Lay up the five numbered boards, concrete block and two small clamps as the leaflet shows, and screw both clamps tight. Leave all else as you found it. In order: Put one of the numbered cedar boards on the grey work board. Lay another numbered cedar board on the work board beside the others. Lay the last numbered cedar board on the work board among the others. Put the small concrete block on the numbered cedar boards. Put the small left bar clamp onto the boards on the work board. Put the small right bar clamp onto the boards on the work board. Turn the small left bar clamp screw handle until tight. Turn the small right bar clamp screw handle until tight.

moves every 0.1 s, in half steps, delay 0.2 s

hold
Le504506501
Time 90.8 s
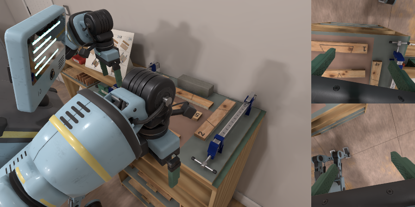C538 R492597314500600500561500420110e436562265 L450590411501600500438500579110e394567452

Le512516504
Le516524505
hold
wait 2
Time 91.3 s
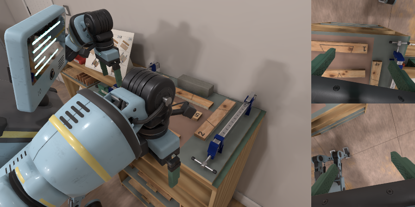C538 R493597315500600500561500420110e436562265 L450590411500600500438500579110e396571453

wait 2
B501499501
B503495502
B506490504
B510484506
B513479508
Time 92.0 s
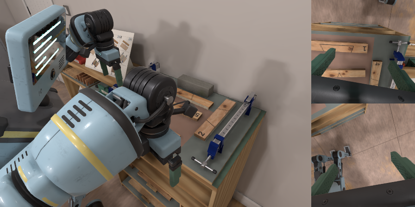C538 R496597315500600500561500421110e439562265 L452590411501600500437500578110e398571452

B515475509
B517472511
B520469512
B521467513
B522466513
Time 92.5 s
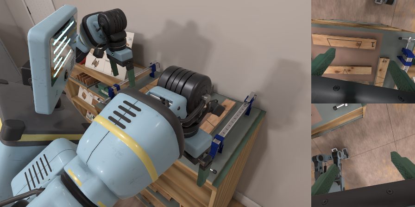C538 R512597314500600500564500423110e458562263 L465590409501600500435500576110e410571448

B523464514
B523464514
B522465514
B521466514
B520468513
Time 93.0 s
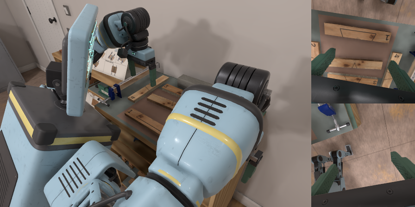C538 R536597315500600500568500427110e485562261 L485590407500600500431500572110e426571444

B519470511
B517473510
B514478509
B511482507
B508487505
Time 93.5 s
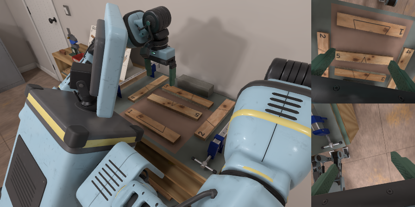C538 R556597317500600500571500430110e506562260 L501590406500600500428500569110e440571440

B505492503
hold
hold
hold
hold
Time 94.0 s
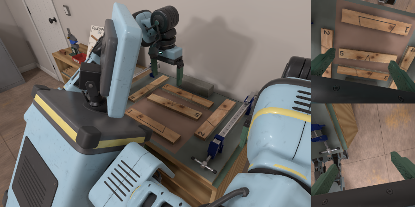C538 R559597317500600500572500430110e511562260 L503590406500600500427500569110e444571440

R503502497502498499500
R504506494504492501500
R503508490505488502500
R506512487507484502500e504520482
R510516486511478501500e505528477
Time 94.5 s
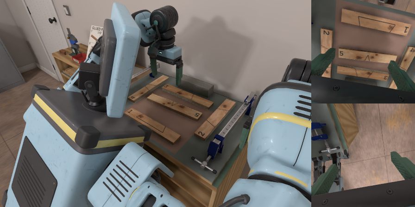C538 R560598316499600504576503435110e512564258 L503590406500600500427500569110e443571440

R510518486513472502500e510538473
R511524488515466501500e516548471
R513528489517460500500e519554470
R513532494518454498500e524560471
R513536500520450495500e526564476
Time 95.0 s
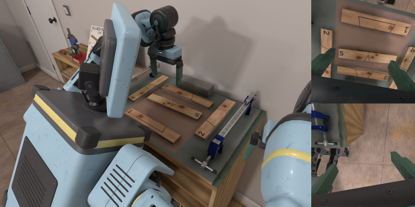C538 R563604312496599515591510459110e515576251 L503590406500600500427500569110e444571440

R513538508521446495500e530568481
R513538519523442492500e537572489
R512536528523436488500e541574496
R509536537525432485500e544572506
R507532546524430483500e548568515
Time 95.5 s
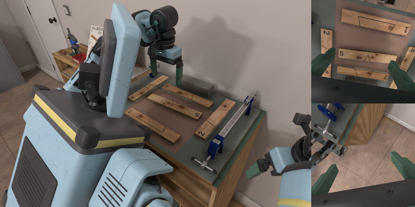C538 R566615317489594534598504520110e524595247 L503590406501600500427500569110e444571440

R505528558523428481500e551566525
R501522565522426478500e555558536
R497516571521424474500e555550544
R492510575522424471500e553538549
R487504579520424472500e552532558
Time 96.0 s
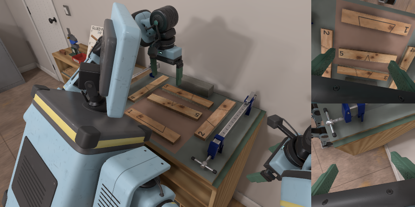C538 R567621332481589542566480573110e539611255 L503590406500600500427500569110e443571440

R484496577517426471500e549520561 Le500500500
R482490576517430469500e545508563
R477484576515428465500e542500566
R474482570514434466500e535494564
R475482562510442469500e528488558
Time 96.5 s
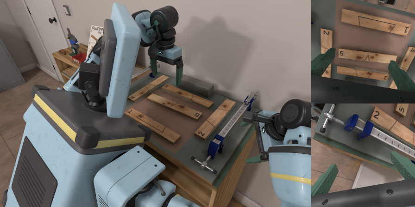C538 R562619355478589541489456589110e552616272 L503590406500600500427500569110e444571440

R475482555509446471500e523482555
R475480549508450474500e519480549
R476482542507458477500e514482542
R480484534504464480500e512484536
R484486527502470482500e507484532
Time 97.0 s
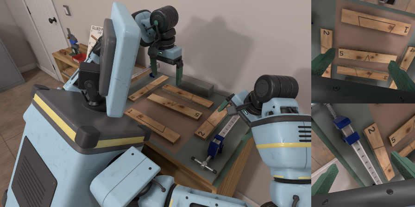C538 R556614369482591537440460569110e558612286 L503590406500600500427500569110e444571440

R488490521502478487500e505484520 Le498498501
R492494513501486491500
R496496508
R499498503502498499500
hold
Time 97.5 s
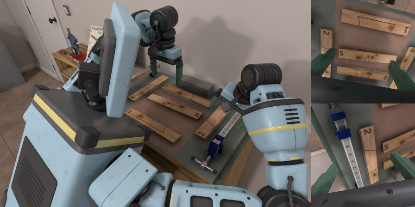C538 R553612373485592536427465559110e559608292 L503590406500600500427500569110e443570440

R500500500500500500500
R500500500
R500502506498500501463 L502504506500496500500
R503502522496500499500 L512514521498486501500
R507504546492500496500 L523528541495472504460
R509506569490502495500 L534540560493452504460
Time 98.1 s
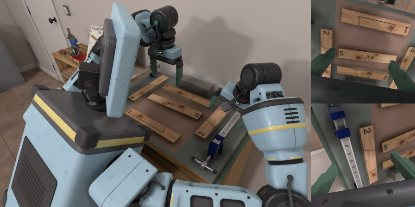C538 R553612374485592535427466559110e560608294 L504591407500600500426500567110e443571441

R511508581485502494500e505472589 L539548571491436505464e505516513
R512506585482502491500e495456590 L542550572489428506500e508530516
R512508585482502489500e488446589 L541546570488424502500e512540521
R512514583480502490500e483454591 L540546567487424500500e508536523
R512528572480502492500e482476582 L540544567487426500500
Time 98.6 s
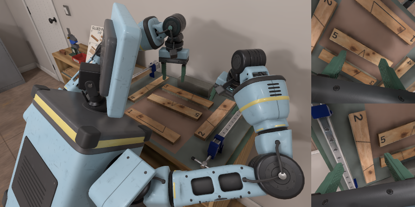C538 R557614395491597521426480564073e560599317 L515604426499599490401500512067e446579445

R509554545482502491500 L542544566489426498500
R507580519482502491500e498514530 L545548569490426495500
R503590503485500493500e503516508 L548550572490428495500
R502586499487500494500e504518499 L546548573492436494500
R501580497e508528497 L538538561496452493500
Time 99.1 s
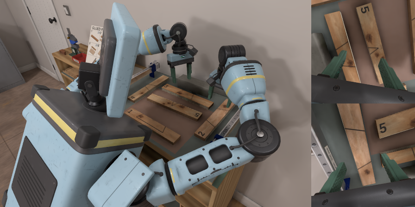C538 R559630406499600503426497567073e558598331 L527616445511598481417499445067e448588449

R499568498e507526491 L525526542498470494500
R499548498e506518494 L513512519499486498500
R499530498500500500460 L504504505
R500514500500500500460
R500504500500500500460
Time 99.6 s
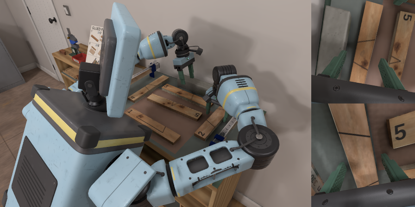C538 R559646406500600499426501567073e559604330 L532623455519597482434500425067e450592449

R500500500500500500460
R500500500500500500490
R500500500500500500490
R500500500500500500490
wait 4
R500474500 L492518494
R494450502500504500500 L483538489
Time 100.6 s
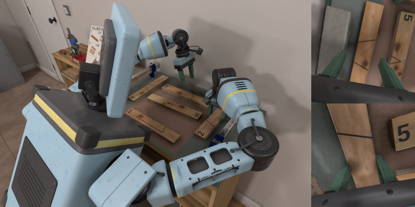C538 R559647406500600500426500567050e560604330 L532622455519597483433500426067e450592449

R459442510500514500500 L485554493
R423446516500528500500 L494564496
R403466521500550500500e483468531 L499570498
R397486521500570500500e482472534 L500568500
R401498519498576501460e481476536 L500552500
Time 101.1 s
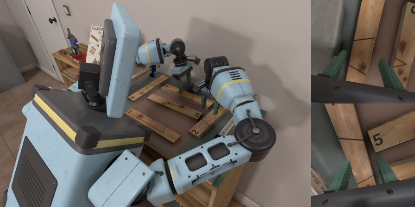C538 R543634409501600500449500586040e557597335 L530639453519597483433500426067e444599458

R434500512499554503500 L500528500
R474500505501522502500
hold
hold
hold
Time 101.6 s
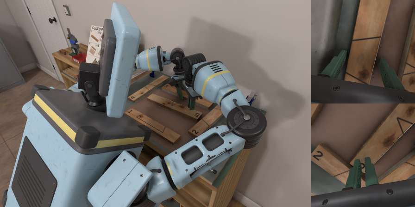C538 R531634412500600500478500598000e554594340 L530645453519597483433500426067e443602460

R521498499500490500540 L500504500
R544498498500478500540 L500508500
R560498496500468500540
R564498497500460500540 L500502500500500500460
R566498496500456500540 L500500500499500498460
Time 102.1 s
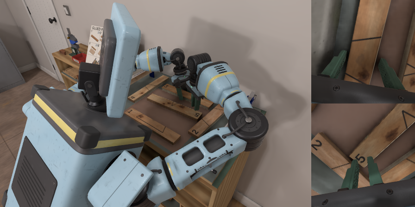C538 R541633411500600500460500592041e555596338 L530646453519597483433500426067e443603460

R564500497500456500500 L500500500500500500460
R561508498502462499500e505506490 L500500500500500500460
R554522498502470499500 L500500500500500500490
R535542498499482498500 L500500500500500500490
R515556499 L500500500500500500490
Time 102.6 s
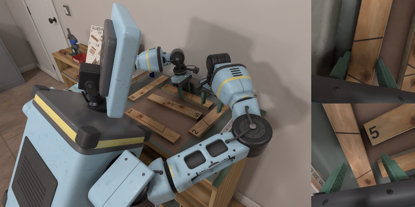C538 R556635410500600500433500574073e557599335 L530646453520596483433500426050e443603460

R502550499
R500536500502500499460
R500518500502500499460
R500506500500500500460
R500500500500500500460
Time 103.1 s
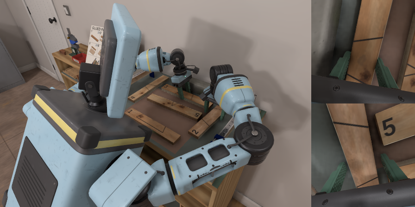C538 R558646410500600500430500572057e559605334 L530646453520596483433500426050e443603460

R500500500500500500490
R500500500500500500490
R500500500500500500490
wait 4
R500474500 L500474500
R494448500500506500500e492470507 L498444501
R459440497500528500500e491462503 L496408501
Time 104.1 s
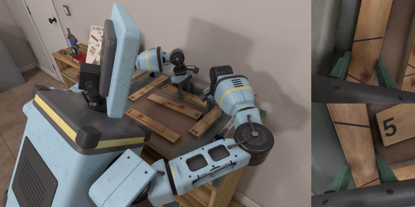C538 R558643410500600500431500572050e558604334 L530642453520596482433500426050e443602460

R424448494500554500500e491466503 L492386503
R407466494500570500500e490470508 L484372508
R404488493499578503500e491478510 L467380516501500502500
R405496495499580503500e489478512 L440394529
R410498495499580503500e488478515 L415418542
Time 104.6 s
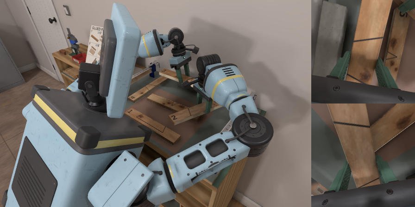C538 R537634409501600500481500598050e556595336 L524611456519597483433500426050e444587453

R410500495500580500500e486478520 L396450553
R405504495500580500500e482472521 L384480557
R401506494499578503500e478470527 L380496558500502500500
R403510493499572503500e475472532 L379498559
R430524494500548500500 L379504559
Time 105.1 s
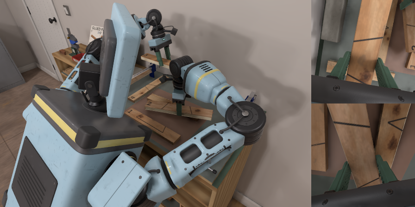C538 R511635408500600500553500585050e551588342 L495602471520597483433501426050e419583469

R461532497501524502500 L382514558
R485524499 L397540550
L421564540
R500500500500500500500 L455570522e444536515
L484560508
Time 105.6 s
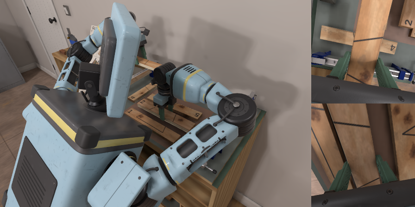C538 R503640407500600500566500575050e549587346 L468612484520596483433500426050e391592479

L500534500
L502512499
hold
hold
R489506506500502500500
R477514514
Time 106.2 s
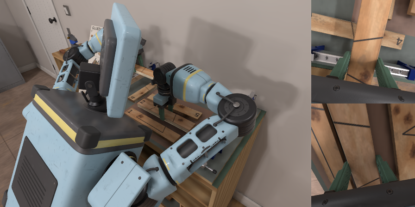C538 R503640407500600500566500575050e549587346 L467618484519597482433500426050e387595480

R475522515
R481528511
R489526504500502500500
R496518501500502500510
R500508500500500500507
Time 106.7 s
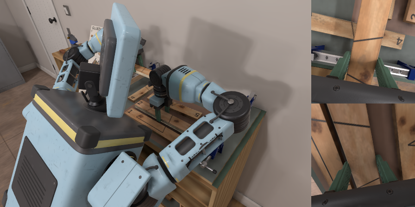C538 R498646410500600500567500574050e547590351 L467618484519597482433500426050e387595480

hold
hold
hold
R500498500497500503500
R501496502493500509500e497498503
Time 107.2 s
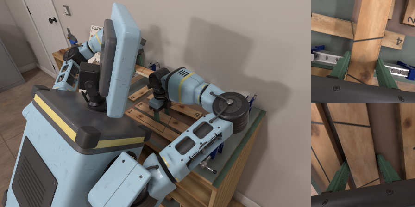C538 R498647410500600499567500574057e547590351 L467618484519597482433500426050e387595480

R501492502486500513500
R500490500482500515500
R500492500481500517500
R500490500481500517500
R500492500486500513500
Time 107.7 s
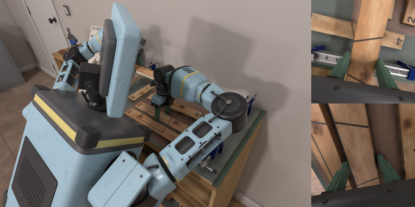C538 R498644411486598485566521572057e547592353 L467618484519597482433500426050e387595480

R500494500491500510500
R496496495493500504500
R492498490
R490500489
R492500488
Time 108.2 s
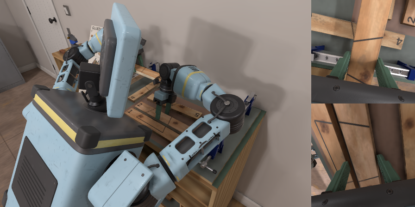C538 R497643409480596478564529571057e547594355 L467618484519597482433500426050e387595480

R490500489
R490500489
hold
hold
hold
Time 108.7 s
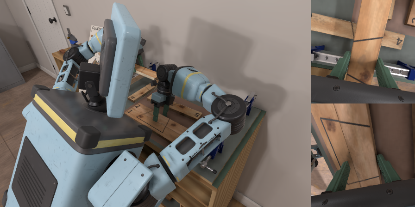C538 R495643407480596478565529571057e547594354 L467618484519597482433500426050e387595480

hold
R504488507513500489500
R511474513523500480500e496462482
R510462509518500485500e493462486
R508456512506500494516e490470495
R524452538505498496500e482476510
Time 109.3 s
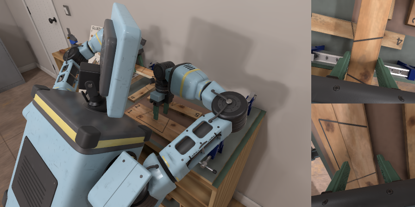C538 R496638409490599489567515573057e546588352 L467618484519597482433500426050e387595480

R542452568508494493500
R553454581511492490500
R553458581513492489500
R542468566511494490500
R530478545508496493500e481490517
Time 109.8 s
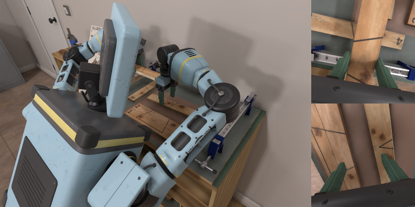C538 R507626425497600496564505577073e540584358 L467618484519597482433500426050e387595480

R516490522e489490506
R505498509
R501500502
hold
R500502500
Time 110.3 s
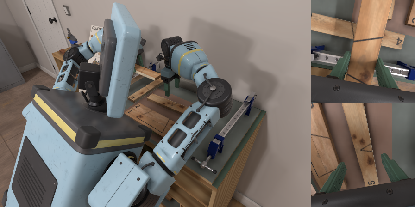C538 R512623431500600500562500578073e537583360 L467618484519597482433500426050e387595480

R500518500
R500540500
R500562500
R501574502
R499572503e513530502
R499564503e509522501
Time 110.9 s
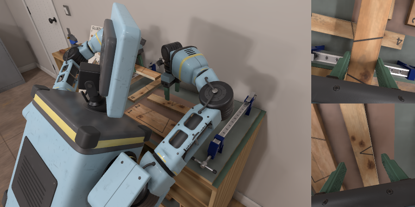C538 R512635432500600500562500578073e541589361 L467618484519597482433500426050e387595480

R500548500
R500532500
R500514500
hold
hold
